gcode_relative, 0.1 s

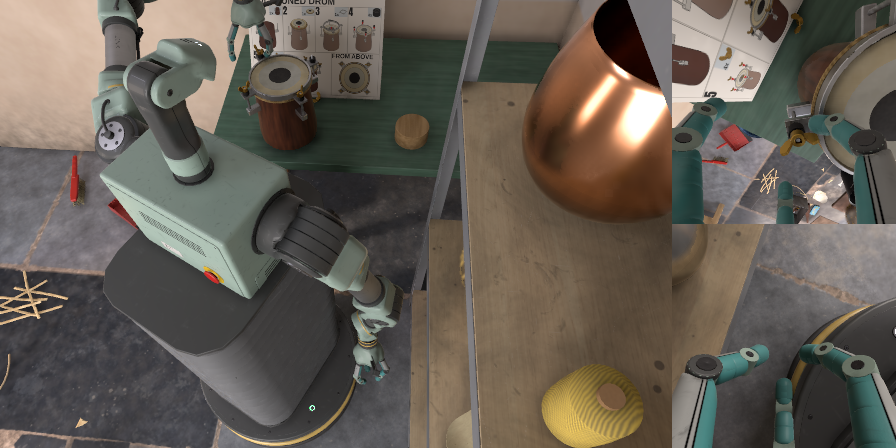R 87 -314 334, -34 -25 -91, -28 95 -16, 36, tips 0 -26 146, 22 13 147, -22 13 147. L 558 337 1001, 2 -1 -100, -6 -100 1, 103, tips 0 36 148, 61 -35 150, -63 -34 149. Base. Camera -250 -478 1839, 43 31 -85, 53 -85 -4

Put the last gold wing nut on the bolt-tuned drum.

T1 G91 G1 X0.0 Y0.0 Z0.0 A0.0 B0.0 C0.0 S35.8
T2 G91 G1 X0.5 Y-0.2 Z-0.2 A0.0 B0.0 C0.0 S142.1
T2 M100 (thumb) 0.0 6.8 -4.1
